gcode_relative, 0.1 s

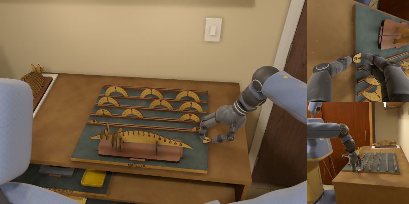R 660 -384 47, 3 50 -87, 5 87 50, 33, tips 0 -29 177, 15 27 178, -15 26 178. Base. Camera -147 -307 905, 75 14 -65, 14 -99 -4

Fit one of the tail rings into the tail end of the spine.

G91 G1 X0.4 Y0.7 Z-2.0 A-1.0 B0.4 C0.4 S33.2
